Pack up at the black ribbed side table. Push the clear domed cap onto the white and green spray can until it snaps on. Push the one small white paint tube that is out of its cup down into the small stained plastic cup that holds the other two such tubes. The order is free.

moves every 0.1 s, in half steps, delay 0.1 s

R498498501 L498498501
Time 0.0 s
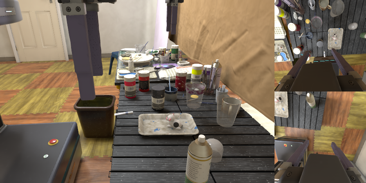C524 R483527312500600500506500400080e461464324 L532527450500600500506500400080e507464452

R513498510499500498500 L487498513499498498500
R534498527499500496500 L471498531500496497500
R560496547497500492500 L451498554499494496500
R577496561495500491500 L436498571501492494500
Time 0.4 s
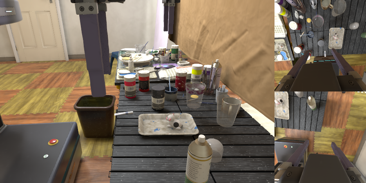C524 R488527315502600499506499400080e463464326 L529527454501600500508500400080e504464455

R589496570496500488500 L425498583499490493500
R592496570497502487500 L424498584499490493500
R594494570499502486500 L422496585499490493500
R593494572499504486500 L424496584502488493500
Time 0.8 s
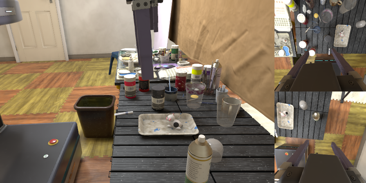C524 R505527329509600496505496400080e474464338 L514527469506600500514499401080e488464467

R592494570499504486500 L425496583502486493500
R592492570499504486500 L424496584502486493500
R593492572502504486500 L422496585502486493500
R591492573502504486500 L424496584502486493500
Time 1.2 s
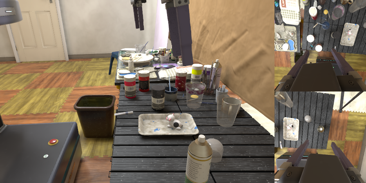C524 R524526343518598495502495400080e486464350 L499527486511599501523499403080e470464481

R590492571503506488500 L425496583502484493500
R593490572503506485500 L425496585502484493500
R593490572504506486500 L424496584502482493500
R593490572506506485500 L424496584502482493500
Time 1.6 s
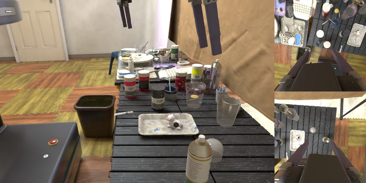C524 R542525357527596496498496400080e499464362 L484526503515599504534498406080e452464493

R580490562506506488500 L424496584503480495500
R560492547504506489500 L424496584505480493500
R535494528 L424494584505478493500
L422494585505478493500
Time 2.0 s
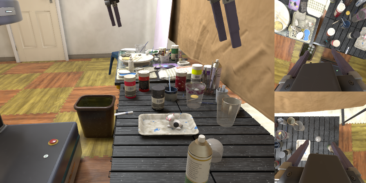C524 R557523368534594497493500400080e510464371 L469526520519598508546498411080e436464503

R502496503 L423494587505478496500
L422494585505478496500
L422494585506476495500
L422494585506476495500
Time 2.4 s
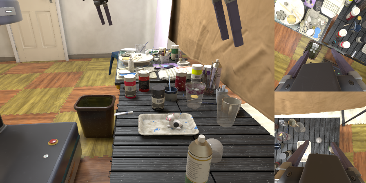C524 R558523369534594498493500400080e511464373 L454525537521597513559498419080e421464513

L422494585508476497500
L423494587508476497500
L423494587508476497500
L422494585508476497500
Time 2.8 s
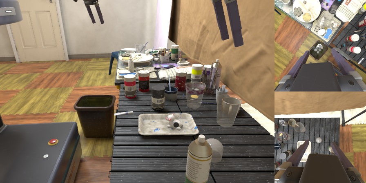C524 R558523369534594498493500400080e511464372 L438524554522595521571499430080e408464522

L432494575506480498500
L448494557506484498500
L469496532504490499500
hold
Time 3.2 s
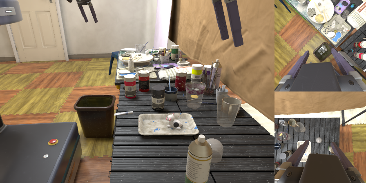C524 R558523369534594498493500400080e511464372 L426523567521594527580500440080e399464530

L497498502
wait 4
R499498498
hold
hold
hold
R500500500 L500500500
R500506500e500508500 L500506500e500508500
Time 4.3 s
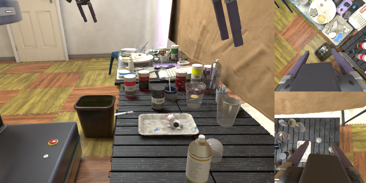C524 R558523369534594498493500400080e511464372 L425523568520594528580500441080e398464531

R500516500e500518500 L500516500e500518500
R499526498e499528498 L499526498e500528500
R499536498e499538498 L499536498e500538500
R499544498e500544500 L500544500e500544503
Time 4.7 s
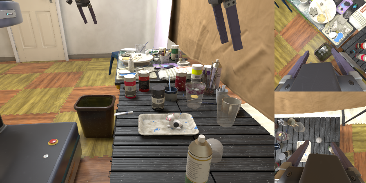C524 R558526369534594498493500400080e511467372 L425526568520594528580500441080e398467531

R500552500e503548500 L500552500e501548504
R500558500e507548499 L500558500e503548508
R500560500e507548499 L500560500e503548508
R500558500e504548499 L500560500e504548505
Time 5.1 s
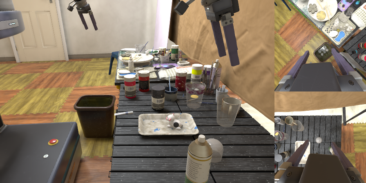C524 R558536369534594498493500400080e512477372 L425536568520594527580500440080e398477531

R500556500e500548500 L499556498e501548502
R500558500e502548499 L499558498e500548500
R500558500e502548499 L499558498e501548502
R500556500e502548499 L500558500e501548502
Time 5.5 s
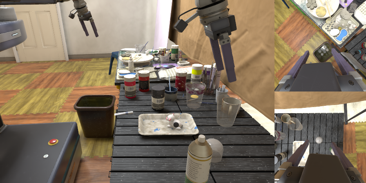C524 R558546369533594498493500400080e512487372 L425546568519594527580500441080e398487531

R500556500e500548500 L500556500e501548502
R499558498e500548500 L500558500e501548502
R500558500e502548499 L500558500e500548503
R500558500e500548500 L500558500e500548503
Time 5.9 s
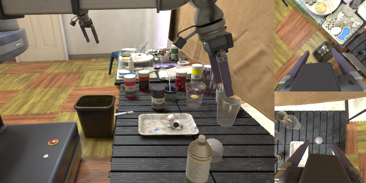C524 R558556369533594498493500400080e512497372 L425556568519594527580500441080e398497531

R500556500e500548500 L500558500e500548503
R499558498e500548500 L499558498e500548500
R499556498e500548500 L499556498e500548500
R500558500e502548499 L500558500e501548502
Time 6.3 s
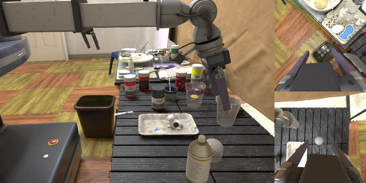C524 R558566369533594498493500400080e512507372 L425566568519595526580500440080e398507531

R500556500e500548500 L500556500e501548502
R500556500e500548500 L500558500e501548502
R500556500e500548500 L499556498e500548500
R500556500e500548500 L500556500e500548503
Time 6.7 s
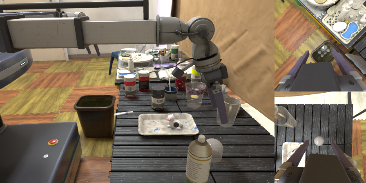C524 R558576369533594498493500400080e512517372 L425576568519594527580500441080e398517531

R500556500e500548500 L500556500e500548503
R500558500e502548499 L500558500e500548503
R500556500e500548500 L500556500e501548502
R499550498e497548500 L500550500e499548498
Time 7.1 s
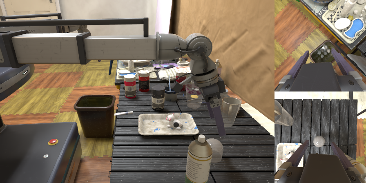C524 R558586369533594498493500400080e512527372 L425586568519594527580500440080e398527531

R499542498e492546499 L500542500e496546495
R500530500e494532499 L499530498e496532495
R500516500e497518500 L499516498e499518498
hold
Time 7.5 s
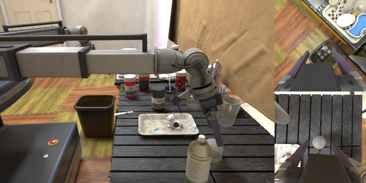C524 R558595369534594498493500400080e511536372 L425595568520594528580500441080e398536531

hold
hold
R504498502 L500498500
R507498502
R507498502
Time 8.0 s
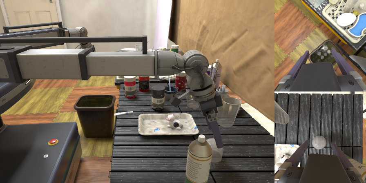C524 R558595369534594498493500400080e511536372 L425595568520594528580500441080e398536531

hold
hold
hold
R500502500 L500502500
R500514500e499516498 L500514500e498516501
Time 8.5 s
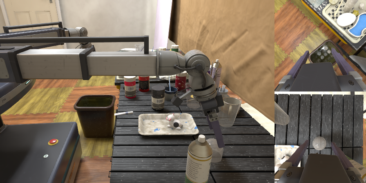C524 R559595370535594498493500400080e512536373 L425595568520594528580500441080e398536531

R499532498e500532500 L500532500e500532503
R499548498e502544499 L500548500e501544504
R500558500e506550498 L500558500e503550508
R500560500e507548499 L500560500e503548508
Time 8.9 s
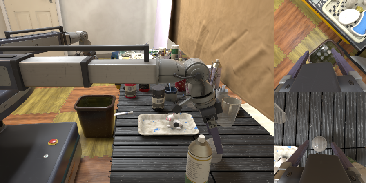C524 R559602369534594498493500400080e512542373 L425602568520594527580500440080e398542531

R500558500e504548499 L500558500e501548504
R500548500e497548500 L499550498e499548498
R500532500e493538501 L499532498e495538494
L500514500
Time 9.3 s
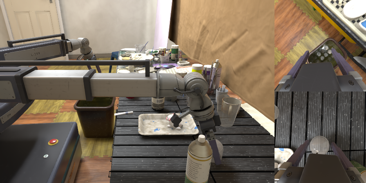C524 R559612369534594498493500400080e513552373 L425612568520594527580500441080e398552531

hold
hold
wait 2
R500498500500500500493
hold
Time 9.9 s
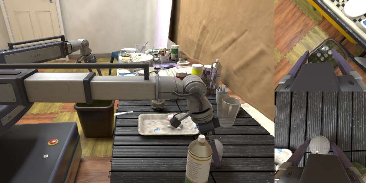C524 R559613370534594498493500400080e512554373 L425613568520594528580500441080e398554531

hold
R500498500500500500493
R500498500500500500493
R500498500500500500493
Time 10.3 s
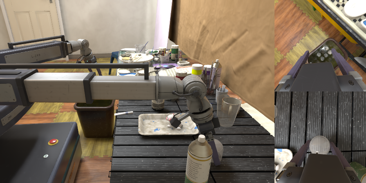C524 R559613370535594497493500400066e512554373 L425613568520594528580500441080e398554531

R499498498500500500493
R499498498500500500493
hold
R500498500500500500493
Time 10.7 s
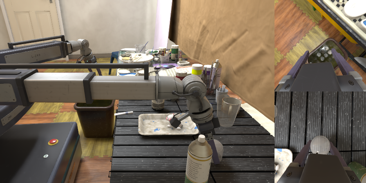C524 R559613369535594497493500400059e512554373 L425613568520594528580500441080e398554531

hold
hold
R500498500500500500493
hold
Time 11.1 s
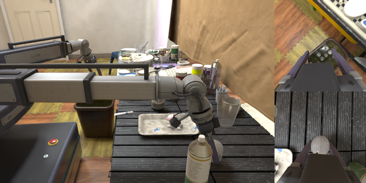C524 R559613369535594497493500400056e512554373 L425613568520594528580500441080e398554531

R500500500500500500493
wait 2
R500496500 L499496498
R500488500e502490499 L499488498e498490501
R500476500e502478499 L500476500e498478501
